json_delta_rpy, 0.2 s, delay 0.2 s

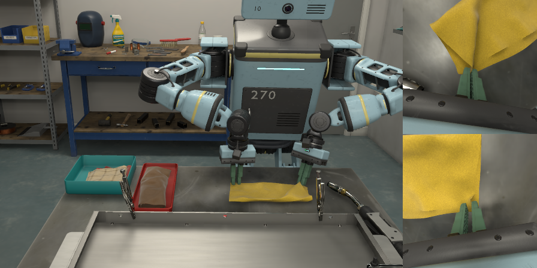R 414 -161 18, 0 -1 -100, 15 -99 1, 9. L 408 61 18, 26 -23 -94, -69 -72 -1, 2. Base. Camera 1638 -235 659, -93 -3 -36, -4 100 1

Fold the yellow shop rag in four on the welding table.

{"right": {"position": {"x": 0.0, "y": -4.0, "z": 0.0}, "grip": 0.22}, "left": {"position": {"x": -1.4, "y": 1.6, "z": -0.2}, "grip": 0.21}}
